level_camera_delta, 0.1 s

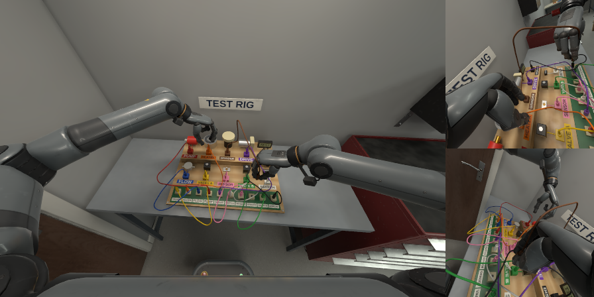R 132 472 286, -21 98 -5, -86 -16 49, 2, tips 17 36 124, 24 57 125, 6 53 126, -14 43 56. L -66 439 432, 10 98 -18, -86 0 -52, 27, tips 17 -25 123, 25 -69 125, 6 -68 125, -13 -40 67. Base. Head 0 49. Camera 642, 0 75 66, 100 0 0

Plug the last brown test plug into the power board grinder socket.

R498529499500500500498t501518494i499489496m500489494r500500500 L500500500500500500499t500499501i500499500m500499500r500500500 B500500500
